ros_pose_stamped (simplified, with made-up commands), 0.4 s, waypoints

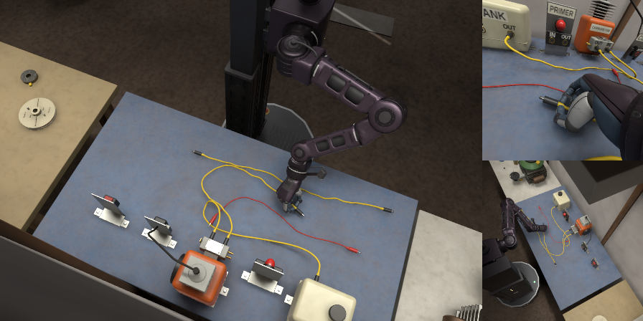R 238 -480 14, 42 -22 -88, -46 -89 0, 0, tips 15 29 91, 16 45 92, 6 36 56, -8 34 50, -18 33 45. Base. Camera 204 -901 1197, -15 39 -91, 92 39 2
pose: {position: {x: 0.2375, y: -0.4798, z: 0.0137}, orientation: {x: 0.943, y: -0.227, z: 0.236, w: 0.058}}
gripper: {position: 0.0000}
thumb: {thumb_x: 0.0146, thumb_y: 0.0294, thumb_z: 0.0906}
index: {index_x: 0.0161, index_y: 0.0451, index_z: 0.0921}
middle: {middle_x: 0.0058, middle_y: 0.0363, middle_z: 0.0561}
ring: {ring_x: -0.0080, ring_y: 0.0337, ring_z: 0.0502}
little: {little_x: -0.0177, little_y: 0.0329, little_z: 0.0454}
base: {forward: 0.0000, left: 0.0000, turn_left: 0.000}

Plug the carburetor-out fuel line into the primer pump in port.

pose: {position: {x: 0.2381, y: -0.4897, z: 0.0867}, orientation: {x: 0.933, y: -0.269, z: 0.233, w: 0.051}}
gripper: {position: 0.0001}
thumb: {thumb_x: 0.0148, thumb_y: 0.0341, thumb_z: 0.0887}
index: {index_x: 0.0167, index_y: 0.0410, index_z: 0.0897}
middle: {middle_x: 0.0058, middle_y: 0.0373, middle_z: 0.0551}
ring: {ring_x: -0.0080, ring_y: 0.0347, ring_z: 0.0492}
little: {little_x: -0.0177, little_y: 0.0339, little_z: 0.0444}
base: {forward: 0.0000, left: 0.0001, turn_left: 0.000}
